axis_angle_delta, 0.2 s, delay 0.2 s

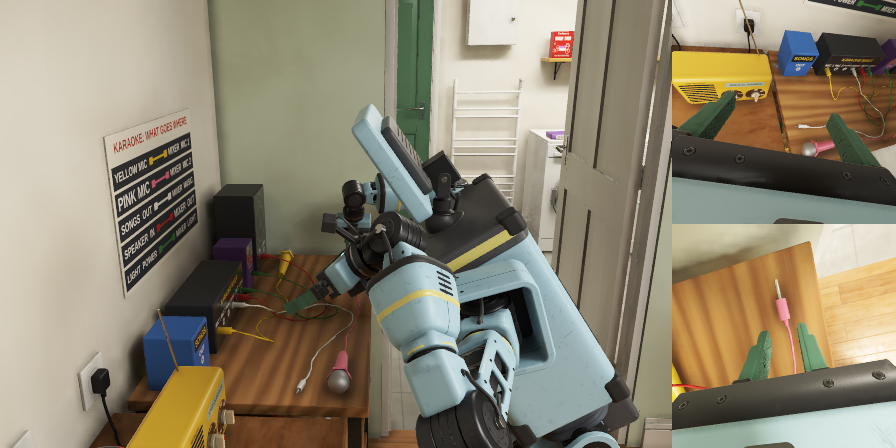R 360 -635 77, 1 -34 -94, -100 2 -2, 32. L 400 273 310, 73 -34 -59, -36 -93 9, 110. Base. Camera 279 1220 725, 7 -95 -29, -100 -7 -1

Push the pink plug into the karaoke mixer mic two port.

right position: 0.0 -0.5 -0.6; rotation: -0.83 0.18 0.53 0.2
left position: 0.0 0.0 0.0
base: 0.0 0.0 0.0
